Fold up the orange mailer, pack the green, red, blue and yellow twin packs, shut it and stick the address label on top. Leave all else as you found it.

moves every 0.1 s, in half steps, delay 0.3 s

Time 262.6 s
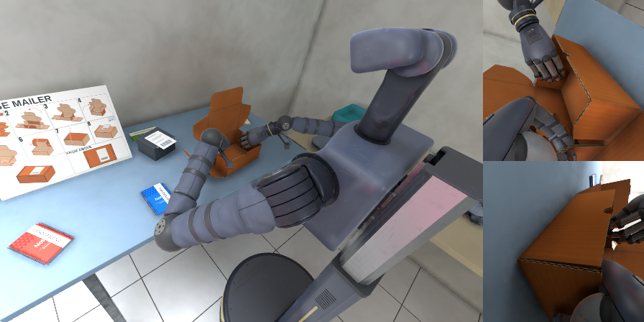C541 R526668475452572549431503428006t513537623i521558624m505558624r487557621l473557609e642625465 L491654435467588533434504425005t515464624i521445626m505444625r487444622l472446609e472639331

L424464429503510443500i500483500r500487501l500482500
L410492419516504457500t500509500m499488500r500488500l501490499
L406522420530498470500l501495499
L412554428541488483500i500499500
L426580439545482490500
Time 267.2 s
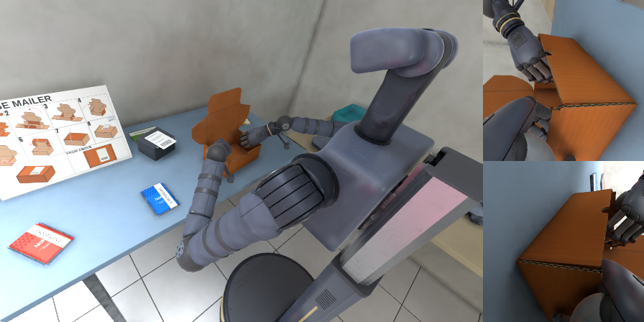C541 R525668475452572550430504428007t513536623i521557624m505558624r488557621l473557609e642625464 L492661438450572548432502427021t513469622i520436624m504432624r488431622l472429610e488653326

L491524502501500494500t507478493i500509498
L491522502501500494500t505480493i500511497m500503500r500503500l500503500
L489522502501500494500t505480493i500512497m500503500
L489522504t506481493i500513496m500504499r500502500l500502500
L489520504499500498500r500502500l500502500
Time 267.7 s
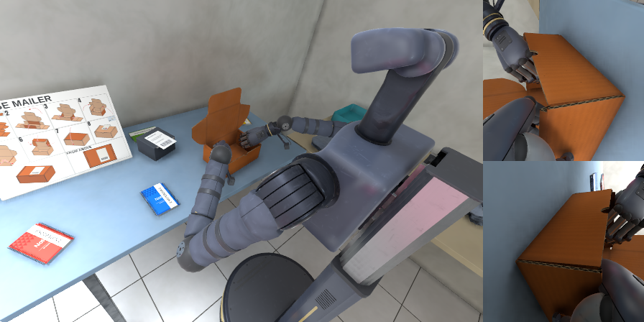C541 R525668475452572550430504428007t513536623i521557624m505558624r488557621l473557609e642625464 L491663437445568548432497426012t512465622i520437624m504438623r488437622l472435610e488653325

L490520506i500514496m501505499
L490520506
hold
hold
L490522506
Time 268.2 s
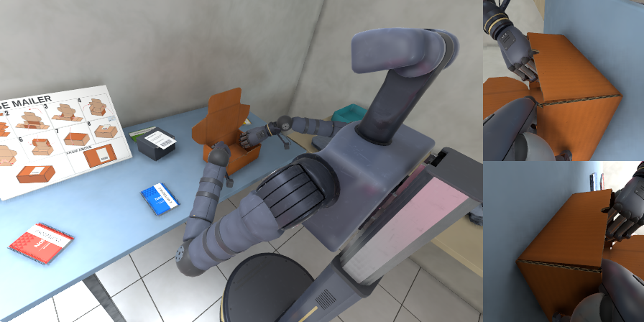C541 R525668475452572550430504428007t513536623i521557624m505558624r487557621l473557609e642625464 L490663437447568550432501427009t511462621i520438624m504439624r488440622l472438610e488653323

L490524506
hold
L490526506t507481493i500512497m500503499
L490534506
L490544506494500499500
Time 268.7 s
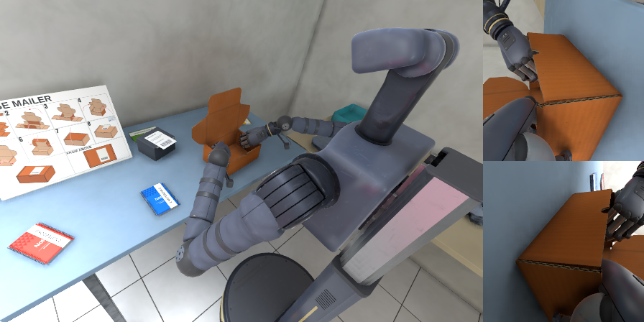C541 R525668475452572550430504428007t513536623i521557624m505558624r488557621l473557609e642625464 L490663436447568550432501427008t511462621i520439624m505439624r488440622l472438610e488653322

L492546506i500511496m500503499r500505498
L495540505
L495528505r500504499
R503526507 L495516505i500508497
L495522505r501502499
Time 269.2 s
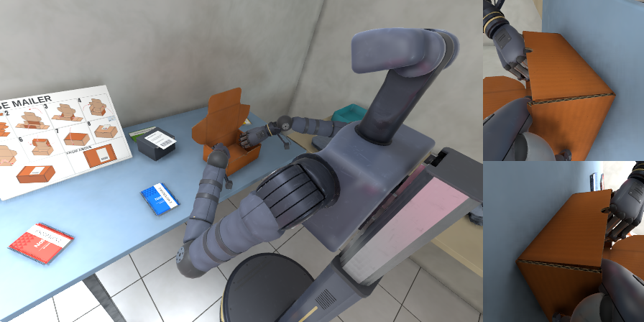C541 R525668475452572550430504428007t513536623i521557624m505558624r488557621l473557609e642625464 L490666437447568550432501426004t510461621i520442624m505441623r488441622l472438610e488653322

L495532505
L495540505r500502499
L495546505r500503499
L495548503
hold
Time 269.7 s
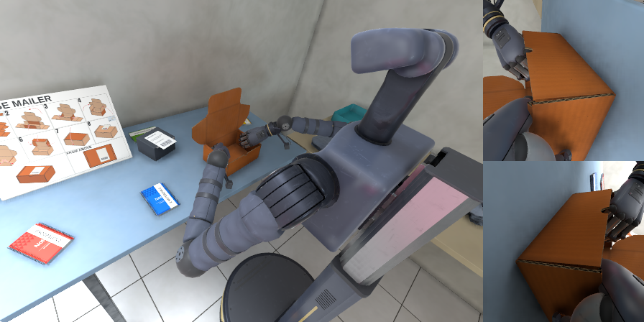C541 R526668475452572550430504428007t513536623i521557624m505558624r487557621l473557609e642625464 L490666437447568550432501426004t511461621i520442624m504441623r488441621l472438610e488653322

hold
Lt508482493
hold
Lt508484494i500506497
L493548504t507488496i500504498m499500500r500502499
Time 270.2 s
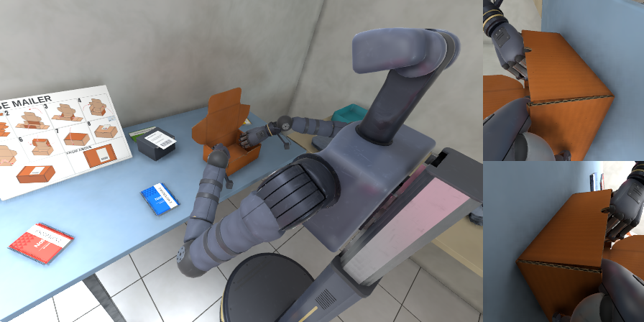C541 R526668475452572550430504428007t513536623i521557624m505558624r487557621l473557609e642625464 L490666437447569549433501426004t509461621i520442624m504441623r487441621l472438610e489653322

L493552504t507491497i500503499m500499500
Lt507493499i500501500m500498501r500501500
Lt507494499
Lt506494499i500500501
L491544502t505492498i500502500m500501500l501503500
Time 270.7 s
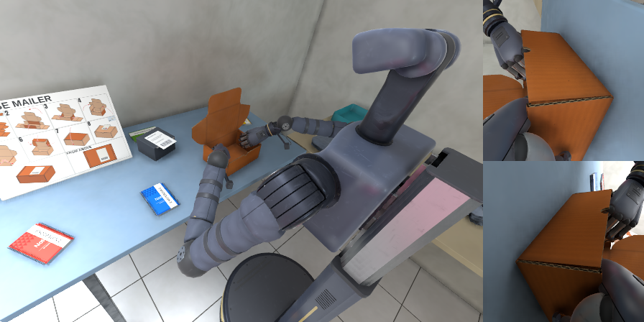C541 R526668475452572550430504428007t513536623i521557624m505558624r487557621l473557609e642625464 L490667437447570548433501426006t509463622i521443623m504441623r487442621l472438610e489653323

R503524507 L491540502t504493498
R503518507 L491520502e510506486
R503510507t502505499i500498500 L491504502t503495499i500501500e506504491
Rt501501500i500499500 L491502504t500499500i500501500l500499500
Rt500499500i500501500m500501500r500501500l500501500 Lt499502500i500499500m500498500r500499500l500498500
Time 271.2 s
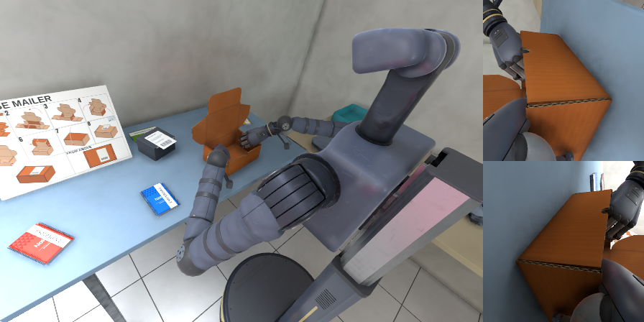C541 R526668475452572550430504428007t513536623i521557624m505558624r487557621l473557609e642625464 L490668437449572547433501426008t512464623i521443624m504440624r487442621l473441610e488653323

Rt500498500i500502500m500503500r500503500l500503500 Lt498503500i500499499m500497500r500498500l500496500
Rt500497500i500504500m500504500r500504500l500504500 Lt499504500i500497499m500496500r500497500l500495500
Rt500495500i500505500m500505500r500506500l500506500 Lt500506500i500496500m500495500r500495500l500494500
Rt501492501i500508501m500508501r500510500l500509500 Lt501508501i500492501m500494501r500490500l500491500
Rt501492501i500507501l500509500 Lt502507501i500493501m500495501l500492500
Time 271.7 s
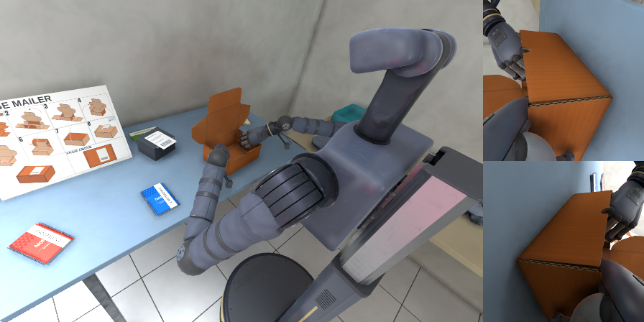C541 R526668475452572551430504428010t513534623i521559624m505559624r487559621l473559609e642625464 L490667437447570548432500426011t512465623i521441624m504439624r487440622l473439610e489654323

Ri500505501m500505501l500508500 Lt502505501i500495501
Rt501497500i500503500r500502500 Lt502503501i500497501m500498501
hold
Lm500499500
hold
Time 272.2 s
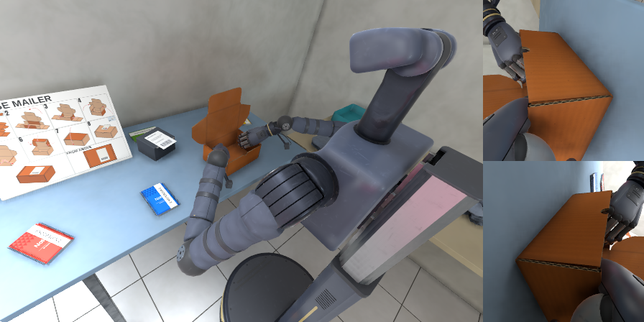C541 R526668475452571551431504428028t514525624i521568625m505569625r487570621l473571609e642625464 L490667437447570548433500426028t514474624i521432625m504431625r487430622l473428610e489654323

hold
R503500505500498502500t500497500i500503500m499503500r500503500l499502500 L496496499500502498500t500503500i500497500m500497500r500497500l500497500
R504454509493498496500 L495450497494500490500
R505408512482498490500r500502500 L492404492488500481500t500502500m500498500r500498500
R512400511468500478500l500501500 L494402484477498466500
R520420509456504467500t500495500i500505500m500505500r500505500l500505500 L493424476468498453500t500504500i500496500m500496500r500496500l500496500
R522440509450506461500t500487500i500513500m500513500r500513500l500513500 L491442475464496446500t500513500i500488500m500488500r500488500l500488500e469464554
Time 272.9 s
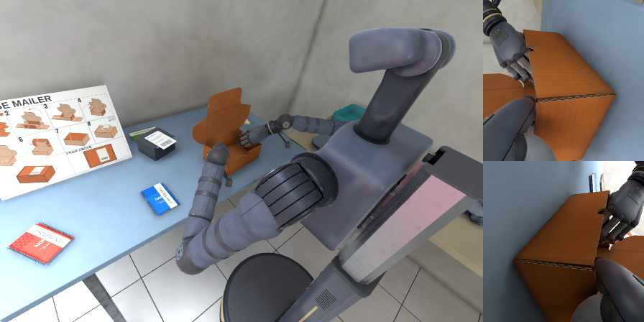C541 R526664476453574549431504428035t515522624i521572625m504572625r487573621l472574609e642623466 L489663437449572547433500426035t515478625i521428626m504428625r487427622l473425610e487652324

R520452511450506461500t500486500i500513500m500514500r500514500l500514500 L489452477464496446500t500514500i500486500m500486500r500486500e478470548
R517460508456504467500i500509500r500509500 L492462480469498456500
R515468506465502473500 L496470483476498463500l500497499
R512478503476502480500 L497480487482498473500l500497499
R507488504485502486500 L496486491488498483500
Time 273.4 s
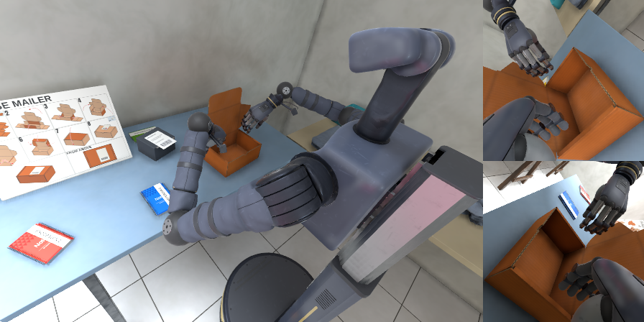C541 R532645478480597516428497430058t515511624i521584625m504584625r487584622l472587610e633611473 L488643430484596522436507423057t515489625i521417626m504417625r487416622l472414610e476642338

R504496501492502492500 L497494495494500492500l500499500
L500500500497500497500
hold
hold
L500500498
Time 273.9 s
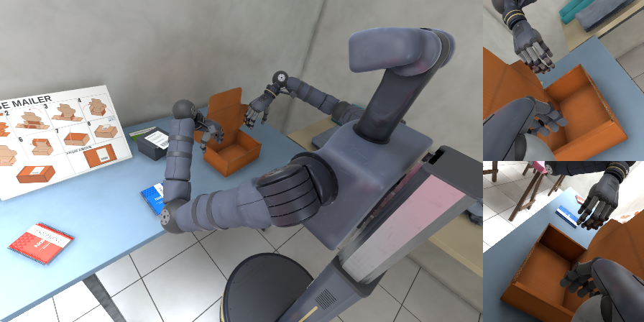C541 R535639478497600495426495433066t515506624i521587625m504587625r487588622l473588610e625608475 L488638426505600507439509421066t515493625i521413626m504413625r487412622l472410609e474638343

hold
R502500500
hold
R502500500
hold
hold
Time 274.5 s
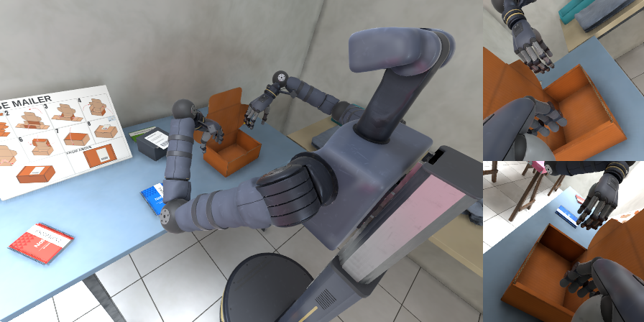C541 R536639478497600495426495433066t515506624i521587625m504587625r487588622l473588610e625608475 L488638426506600507439509421066t515493625i521413626m504413625r487412622l473410609e474638343

R504500501500502500500 L499500498
R522492503500514502500 L493494478502494499500
R546482507499530506500 L484488453504488499500
R574472507496546507500e615478482 L470480429504480499500
R592466510496556507500e639462469 L452476417505474497500
R598464511498562508500 L439474420505470497500
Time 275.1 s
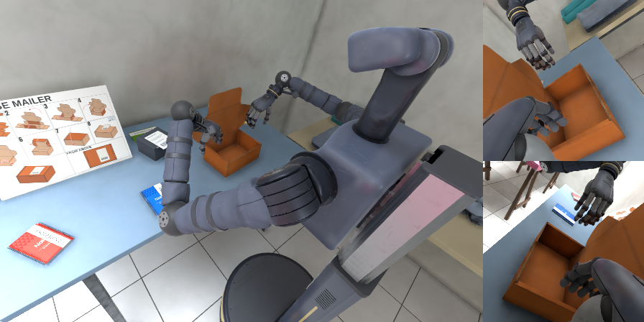C541 R539638479496600495421494439066t515506624i521587625m504588625r487588622l473588610e629608475 L487638423506600508441510420066t515493625i521413626m504413625r487412622l473410609e474639341

R594464512498562508500 L429476426505466497500e498496421
R582470509498552508500 L424476429503464497500
R566476508501542506500 L426476431502466499500
R548482505501532504500 L436478440502470500500
R534486504499522504500 L448484451502474500500
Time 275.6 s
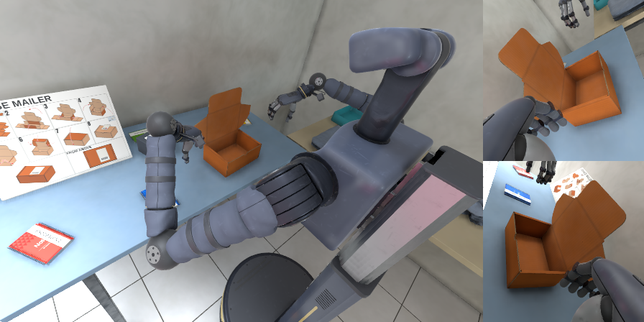C541 R563629482486599498402486488066t515506624i521587625m504588625r487588622l473588610e664597465 L472631403505599514466515407066t515493625i521413626m504413625r487412622l473410609e472639319

R518494504 L463488465500482500500
R505500503500504500500 L475492477500488500500
L486496490
hold
L500500498
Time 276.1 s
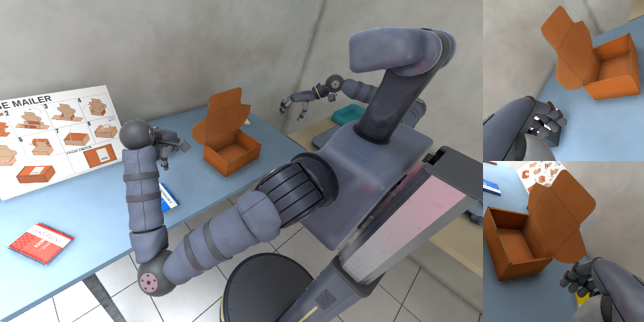C541 R572625483482598502402482509066t515506624i521587625m504588625r487588622l473588610e679586454 L458626389502598517489517402066t515493625i521413626m504413625r487412622l473410609e472636304

hold
R500498500
R500492500e500492502 L500492500e501496506
R500478500e500478502 L500478500e501482506
R500464500e500466500 L500464500500498500500e500466502
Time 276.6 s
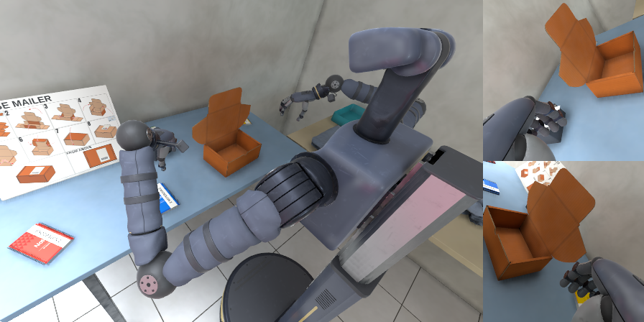C541 R572625483482598502402482510066t515506624i521587625m504588625r487588622l473588610e679586454 L457626388502598517490517402066t515493625i521413626m504413625r487412622l473410609e473636303

R500454498e500462502 L500454500e496456501
R500454498e500462502 L500452500e495456503
R500460500e500462502 L500458500e500460502
R500460500e500460502 L500460500e500460500
R500460500e500460500 L500460500e500460500
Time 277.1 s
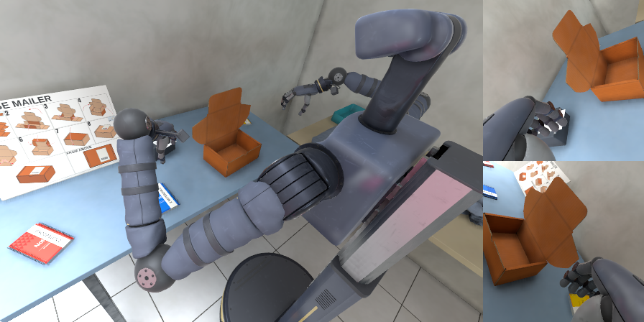C541 R572617483482598502402482510066t515506624i521587625m504588625r487588622l473588610e679579454 L456617388501598517491517402066t515493625i521413626m504413625r487412622l473410609e472630304

R500460500e500460500 L500462500e500460500
R500462500e500460500 L500462500e502462500
R500460500e500460500 L500462500e502460500
R500460500e500458500 L500460500e500460500
R500466500e500460500 L500466500e502462499
